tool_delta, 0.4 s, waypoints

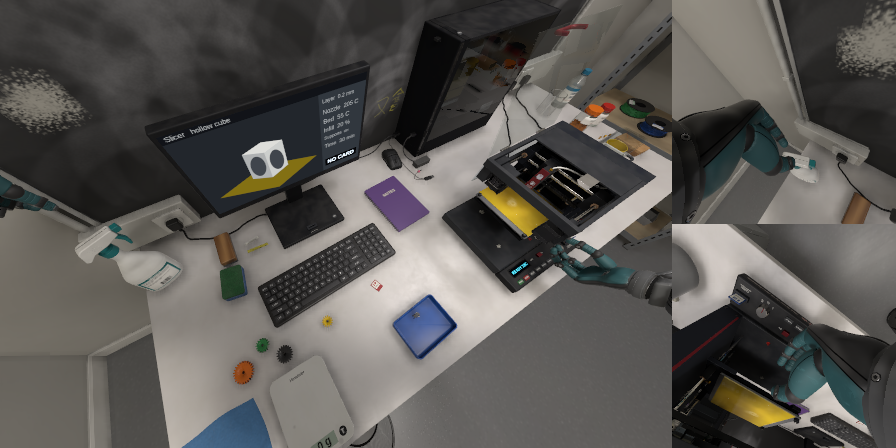R 637 576 255, -49 6 87, 3 100 -5, 32, tips 15 23 124, 23 70 125, 6 70 125, -10 40 66. L -511 319 217, 14 97 20, 99 -13 -5, 9, tips 15 -30 124, 15 -64 126, 6 -44 74, -10 -40 65. Base. Camera 713, 0 87 49, 100 0 0

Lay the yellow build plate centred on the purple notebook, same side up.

R501486578500500500499t500500500i500500500m500500500r500500500 L500500500500500500499t500500500i500500500m500500500r500500499 B500500500
